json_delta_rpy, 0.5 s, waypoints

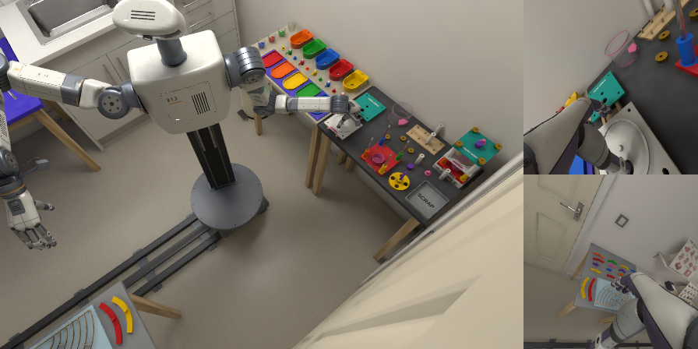R 390 -488 405, 0 0 -100, 100 0 0, 96, tips 15 -12 123, 21 106 124, 4 106 125, -13 107 122, -28 104 102. L 93 662 32, -14 -5 -99, 33 -94 0, 89, tips 15 5 125, 23 -99 125, 6 -99 125, -10 -40 66, -21 -39 59. Base. Camera 891 60 1276, -46 9 -88, 30 95 -6

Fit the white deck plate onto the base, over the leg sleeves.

{"right": {"position": {"x": 0.0, "y": 0.1, "z": 0.0}}, "left": {"position": {"x": 0.2, "y": 0.0, "z": -12.0}, "rotation": {"roll": -0.3, "pitch": -0.4, "yaw": 0.0}, "thumb": {"thumb_x": 0.1, "thumb_y": 0.3, "thumb_z": -0.1}, "index": {"index_x": 0.1, "index_y": 0.0, "index_z": 0.0}, "middle": {"middle_x": 0.0, "middle_y": 0.2, "middle_z": -0.5}, "ring": {"ring_x": -0.1, "ring_y": 0.5, "ring_z": -1.2}, "little": {"little_x": 0.0, "little_y": -0.1, "little_z": -0.3}}}
